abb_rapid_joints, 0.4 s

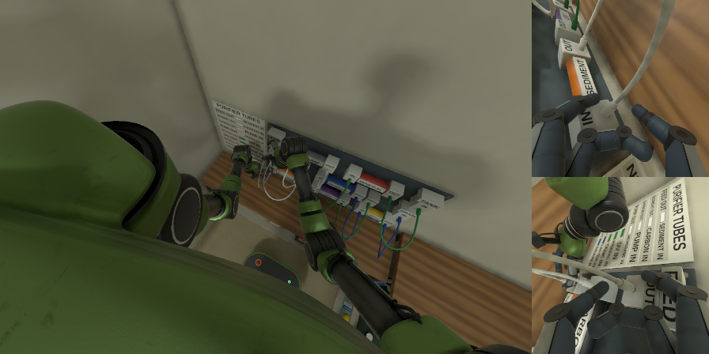R joints -42 28 80 12 -94 0, 564 266 1117, 50 65 -57, 53 30 80, 15, tips 0 -24 146, 12 36 147, -12 -22 98. L joints 23 17 59 11 -81 -79, 566 288 883, 38 -67 -65, -46 47 -75, 14, tips 0 24 146, 12 -36 147, -12 22 98. Torso joints 806. Base. Camera 92 35 1795, 43 24 -87, 49 -87 0
T_ROB_R: MoveAbsJ [-41.6,27.5,80.5,11.6,-94.0,0.5], vmax, fine, tool0;
T_ROB_R: g_MoveTo 14.6;
T_ROB_R: Set_thumb [0.0,-24.3,145.8];
T_ROB_R: Set_index [11.5,36.4,146.8];
T_ROB_R: Set_middle [-11.5,-21.7,97.6];
T_ROB_L: MoveAbsJ [22.7,16.9,59.2,10.9,-81.2,-78.6], vmax, fine, tool0;
T_ROB_L: g_MoveTo 14.4;
T_ROB_L: Set_thumb [0.0,24.4,146.0];
T_ROB_L: Set_index [11.5,-35.8,146.6];
T_ROB_L: Set_middle [-11.5,21.6,97.6];
Set_torso [806.1];
Set_base [0.0,0.0,0.0];

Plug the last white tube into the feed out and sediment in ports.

T_ROB_R: MoveAbsJ [-41.7,27.5,80.4,11.6,-93.8,0.5], vmax, fine, tool0;
T_ROB_R: g_MoveTo 0.0;
T_ROB_R: Set_thumb [0.0,3.7,138.8];
T_ROB_R: Set_index [11.5,19.4,148.8];
T_ROB_R: Set_middle [-11.5,-21.8,97.6];
T_ROB_L: MoveAbsJ [22.7,16.9,59.3,10.9,-81.2,-78.6], vmax, fine, tool0;
T_ROB_L: g_MoveTo 14.6;
T_ROB_L: Set_thumb [0.0,24.3,146.1];
T_ROB_L: Set_index [11.5,-36.1,147.3];
T_ROB_L: Set_middle [-11.5,21.6,97.7];
Set_base [0.1,-0.1,0.0];
